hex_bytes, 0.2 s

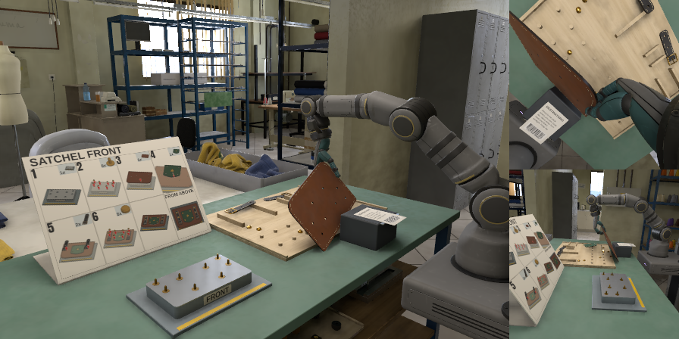R 238 291 1105, 61 56 -57, -42 83 36, 3, tips 14 39 104, 17 51 105, 4 58 105. Base. Camera 450, 0 24 97, 100 1 0

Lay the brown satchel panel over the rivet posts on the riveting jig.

80C7CC84B81468D703FFF800800800800800800800800800800800800
